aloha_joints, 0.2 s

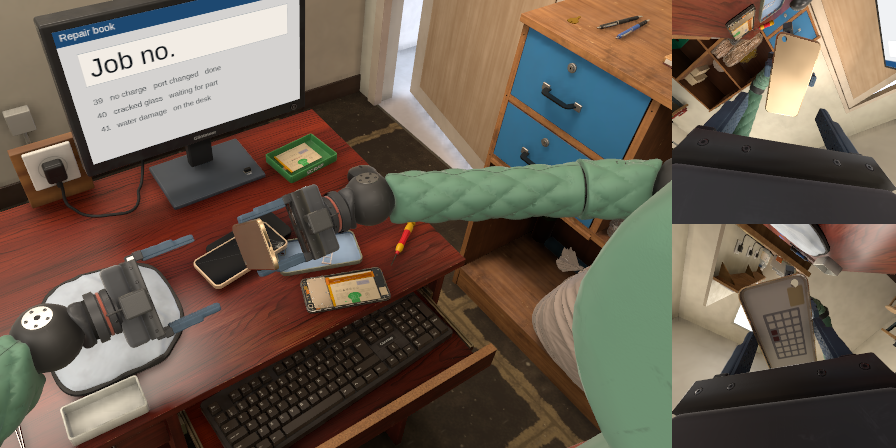R joints 51 50 -75 108 164 -35 31, 676 -39 142, 0 100 0, -71 1 -70, 76. L joints 40 52 -61 111 151 -37 -138, 654 64 153, 0 -100 0, 71 0 71, 94. Torso joints 658. Base. Camera 95 211 824, 58 -40 -71, -53 -85 4
[0.703, 0.904, -1.072, 1.943, 2.633, -0.653, -2.414, 0.86, 0.890, 0.881, -1.310, 1.882, 2.859, -0.605, 0.540, 0.69, 0.658, 0.000, 0.000, 0.000]

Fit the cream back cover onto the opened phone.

[0.703, 0.904, -1.072, 1.943, 2.633, -0.653, -2.414, 0.86, 0.889, 0.878, -1.310, 1.882, 2.858, -0.602, 0.540, 0.67, 0.658, 0.000, 0.000, 0.000]
